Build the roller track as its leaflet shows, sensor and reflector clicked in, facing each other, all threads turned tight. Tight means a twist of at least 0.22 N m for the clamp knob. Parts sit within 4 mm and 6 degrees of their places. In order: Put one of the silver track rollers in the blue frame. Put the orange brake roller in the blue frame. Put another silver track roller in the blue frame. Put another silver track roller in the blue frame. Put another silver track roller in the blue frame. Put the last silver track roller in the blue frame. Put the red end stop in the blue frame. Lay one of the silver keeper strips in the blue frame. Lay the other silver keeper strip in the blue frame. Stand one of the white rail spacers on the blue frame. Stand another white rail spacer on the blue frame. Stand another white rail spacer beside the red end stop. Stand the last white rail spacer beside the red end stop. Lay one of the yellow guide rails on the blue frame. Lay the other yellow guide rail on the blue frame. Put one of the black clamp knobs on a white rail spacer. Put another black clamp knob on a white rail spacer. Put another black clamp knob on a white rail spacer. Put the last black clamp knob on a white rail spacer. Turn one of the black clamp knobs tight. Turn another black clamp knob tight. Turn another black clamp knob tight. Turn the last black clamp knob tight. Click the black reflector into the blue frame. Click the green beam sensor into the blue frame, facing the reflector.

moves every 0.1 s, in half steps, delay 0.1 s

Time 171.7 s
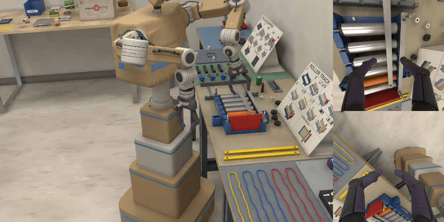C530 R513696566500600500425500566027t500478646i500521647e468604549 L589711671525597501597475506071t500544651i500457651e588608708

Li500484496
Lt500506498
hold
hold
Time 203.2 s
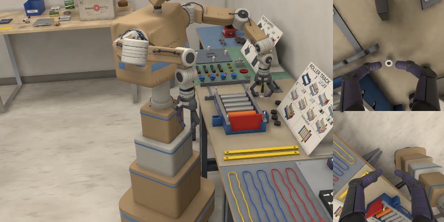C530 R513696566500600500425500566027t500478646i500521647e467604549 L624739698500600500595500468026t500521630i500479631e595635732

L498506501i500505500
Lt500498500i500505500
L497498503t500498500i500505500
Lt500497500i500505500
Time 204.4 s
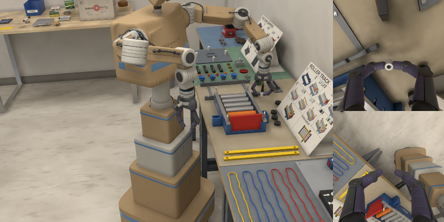C530 R513696566500600500425500566027t500478646i500521647e467604549 L624733698500600500595500468010t500515629i500488630e596631734

L484404500
L460428499
L437456495
L425478493
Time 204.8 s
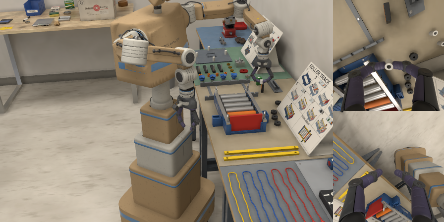C530 R513696566500600500425500566027t500478646i500521647e467604549 L620714698501600499595499468010t500515629i500488630e596619740

L423492493e498492501
L439496495
L465496498
L483498501
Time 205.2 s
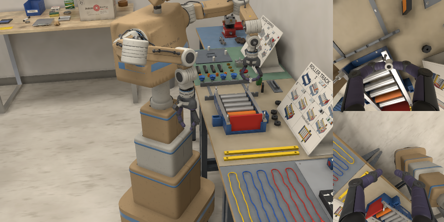C530 R513696566500600500425500566027t500478646i500521647e467604549 L606711696501600500595499468010t500515629i500488630e596617743

hold
L497498503
hold
hold
hold
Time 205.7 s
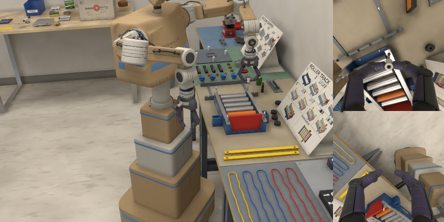C530 R513696566500600500425500566027t500478646i500521647e468604549 L604711696500600500595500468010t500515629i500488630e596617743

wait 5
L498500501
L497506500
L496508501500500503500
L497508503
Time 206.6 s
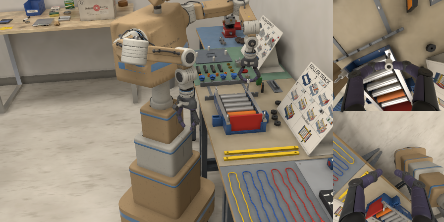C530 R513696566500600500425500566027t500478646i500521647e467604549 L603713696500600500595500468010t500515629i500488630e596618743

L498508501
L498510501
L498510501
L498508501
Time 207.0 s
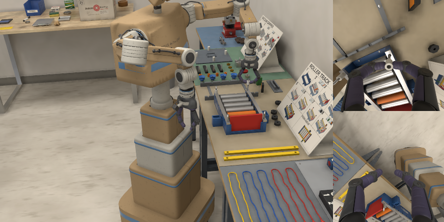C530 R513696566500600500425500566027t500478646i500521647e467604549 L603715696498600500595501468010t500515629i500488630e596619743

L498508501
L497508503
L497508503
L498508501
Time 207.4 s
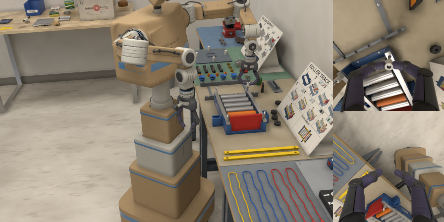C530 R513696566500600500425500566027t500478646i500521647e467604549 L603717696499600500595501468010t500515629i500488630e596621742

hold
hold
hold
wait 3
L498512501
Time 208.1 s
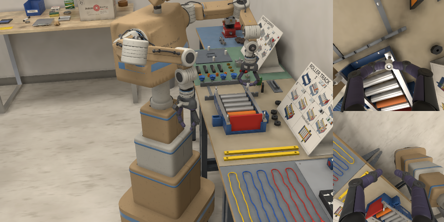C530 R513696566500600500425500566027t500478646i500521647e467604549 L603719696499600500595501468010t500515629i500488630e596622742

L498526501
L497524503
L498514501t500492496i500513492
L498508501t500497499i500505498
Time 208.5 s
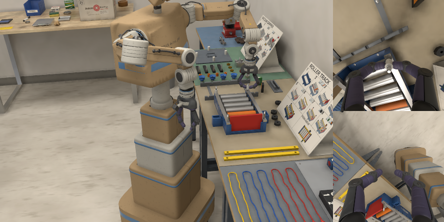C530 R513696566500600500425500566027t500478646i500521647e467604549 L603723696499600500595501468010t500515629i500488630e596624741

L497504503t500501500i500499500
Lt500503500i500497500
Lt500505500i500495500
Lt500508500i500491500
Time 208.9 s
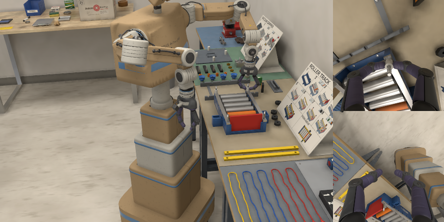C530 R513696566500600500425500566027t500478646i500521647e467604549 L603724696499600500595501468013t500517630i500486631e596625741

L498498501t500505500i500493500
Lt500501500i500496500
hold
hold
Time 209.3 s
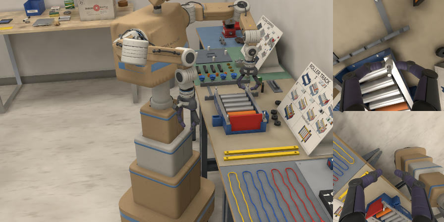C530 R513696566500600500425500566027t500478646i500521647e467604549 L603725696499600500595501468027t500522630i500479631e596625741

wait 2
L498480501
L498460501t500501500i500499500
L499442508500490497500
L504434517499476496500
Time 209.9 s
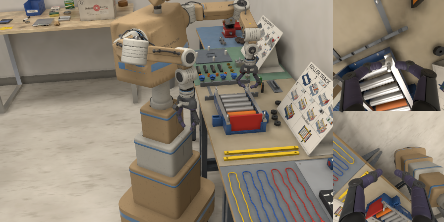C530 R513696566500600500425500566027t500478646i500521647e467604549 L603721696499600500595501468026t500522630i500479631e596623742

L509452531498454494500
L514478546498434491500
L518492557494418489500e489500553
L520498563490408488500
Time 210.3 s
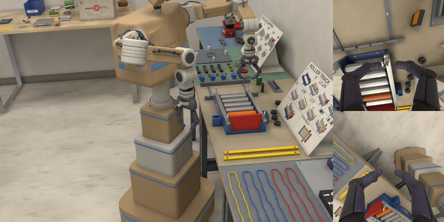C530 R513696566500600500425500566027t500478646i500521647e467604549 L606711702504600499600496501028t500522630i500478631e595619751

L520498563487404487500
L520498563486406488500
L521498561484408487500
L518498555483418488500
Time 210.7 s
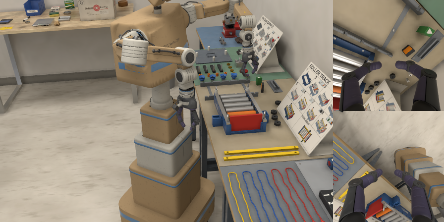C530 R513696566500600500425500566027t500478646i500521647e467604549 L611711716516599496574491567028t500523630i500478631e590621767

L515498547484430493500
L510498538487446493500e479502532
L507498525491464495500
L503496513495478497500
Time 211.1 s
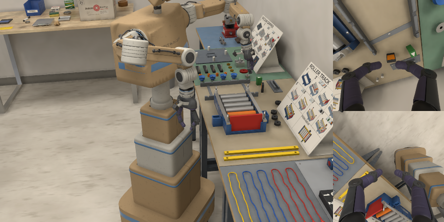C530 R513696566500600500425500566027t500478646i500521647e467604549 L615711727525597496528497596028t500523630i500478631e584623777

hold
hold
L497498500500500500500
hold
hold
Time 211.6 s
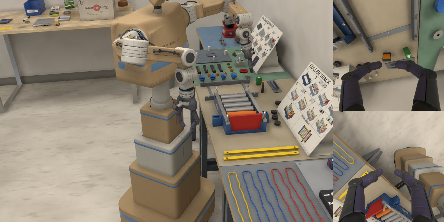C530 R514696566500600500425500566027t500478646i500521647e468604549 L616711728526596496518500598028t500523630i500478631e583623779

B504497498
B512492494
L499496496 B519486491
L501496494500500500500 B526480487
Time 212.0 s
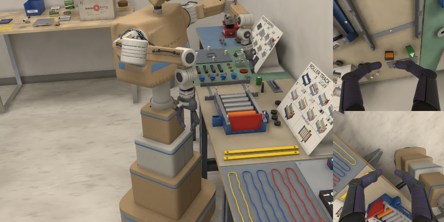C530 R514695563500600500426500567027t500478646i500521647e468604546 L618711724526596495519500598028t500523630i500478631e585623775

B533476484
B537473482
B540470481
B541469481
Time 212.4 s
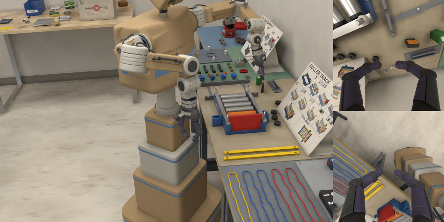C530 R515696543500600500429500571027t500478646i500521647e468604531 L627711699526596494524500597028t500523630i500478631e596623755

B540470480
B538472481
B535474483
B529479486
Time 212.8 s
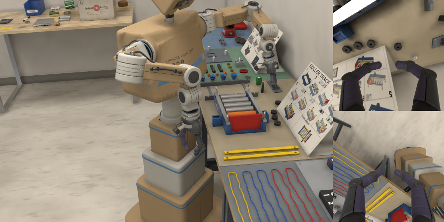C530 R515696522500600500434500575027t500478646i500521647e467604512 L636711671525596492530500595028t500523630i500478631e608623728

B522484490
B514489493
B506495497
hold
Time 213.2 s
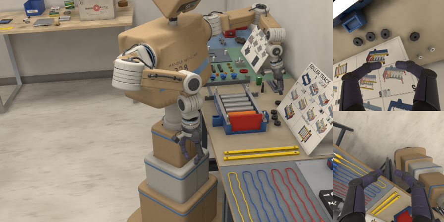C530 R514696511500600500436500577027t500478646i500521647e466604501 L639711656525596492532500595028t500523630i500478631e614623713

hold
hold
hold
hold
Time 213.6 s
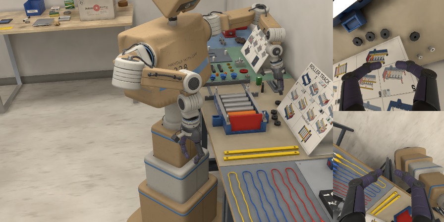C530 R514696511500600500436500577027t500478646i500521647e466604501 L639711657525596491532500595028t500523630i500478631e614623712

hold
hold
L500480503
L503462507
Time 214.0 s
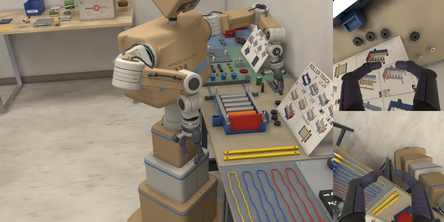C530 R514696511500600500436500577027t500478646i500521647e466604501 L639710657525596492532500595028t500523630i500478631e614623712

L516450523
L531446542
L546462563
L560484580
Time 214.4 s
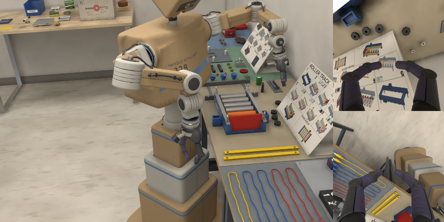C530 R514696511500600500436500577027t500478646i500521647e466604501 L645700664525596491533500595028t500523630i500478631e611621717

L566494585
L569500588
L568512581
L565526571
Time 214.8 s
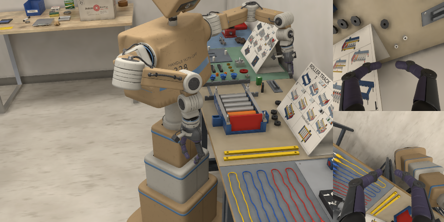C530 R514696511500600500436500577027t500478646i500521647e466604501 L659700683524597491533501595028t500523630i500478631e605623725

L554550544
L539572517
L521576491
L507570474e525510461
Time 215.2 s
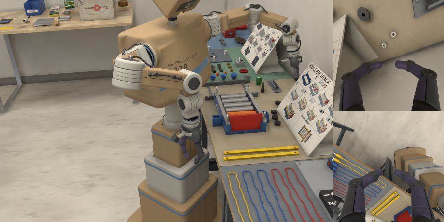C530 R514696511500600500436500577027t500478646i500521647e466604501 L671713691524597491532500595028t500523630i500478631e608625722

L499550473e521512468
L495528481e511510481
L495514491
hold
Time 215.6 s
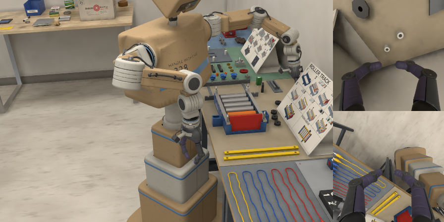C530 R514696511500600500436500577027t500478646i500521647e466604501 L671723686525596492532500595028t500523630i500478631e612628716

L496498498
hold
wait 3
L497494497
hold
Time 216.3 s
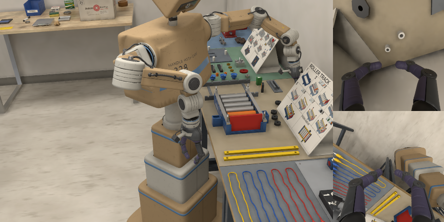C530 R514696511500600500436500577027t500478646i500521647e466604501 L671724686525596491532500595028t500523630i500478631e612628716

hold
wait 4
L497510500
L497528500
L499546498500502500500
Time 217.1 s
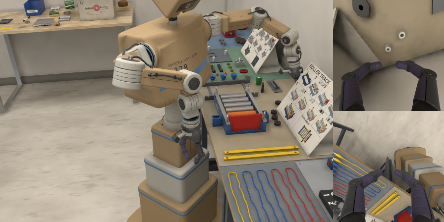C530 R514696511500600500436500577027t500478646i500521647e466604501 L671725685525596491532500595028t500523630i500478631e612628715

L500558500
L499554498
L497538500t500495500i500505500
L496524501
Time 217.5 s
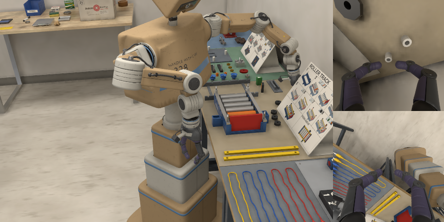C530 R514696511500600500436500577027t500478646i500521647e466604501 L672737685524597491533500594028t500523630i500478631e614634710

L496514501t500495500i500505500
Li500505500
L499498498t500498500i500505500
Lt500498500i500505500
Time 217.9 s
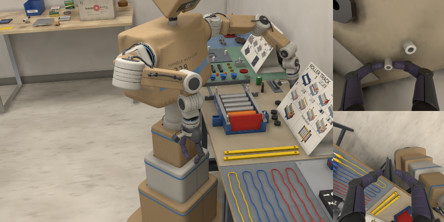C530 R514696511500600500436500577027t500478646i500521647e466604501 L671741685525596491533500594017t500517630i500483631e615636709

Lt500497500i500505500
Lt500499499i500504498
Lt500495496i500510493
L497494500t500491494i500516489
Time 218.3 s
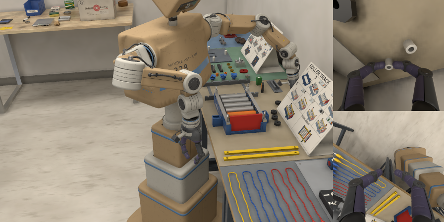C530 R514696511500600500436500577027t500478646i500521647e466604501 L671741685525596491533500594012t500516630i500487631e615637708

L497476503t500490494i500516490
L498454507t500489495i500517491
L498422517
L497400528
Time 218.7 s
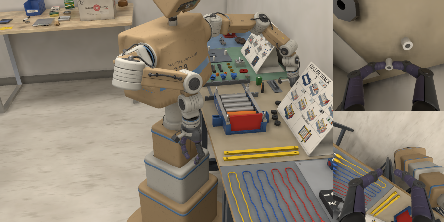C530 R514696511500600500436500577027t500478646i500521647e466604501 L672736686525596491533500594010t500515629i500488630e614634711

L484394525501508502500i500517490
L469406509505518503500
L445436480509534505500
L422464455511548507500
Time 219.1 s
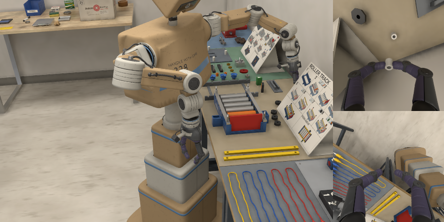C530 R514696512500600500436500577027t500478646i500521647e466604501 L669716690524597491539499592010t500515630i500488630e608626722

L408486440509556508500
L399494432510562510500
Re503500500 L398496431510562510500e515488480
L398498431508562509500
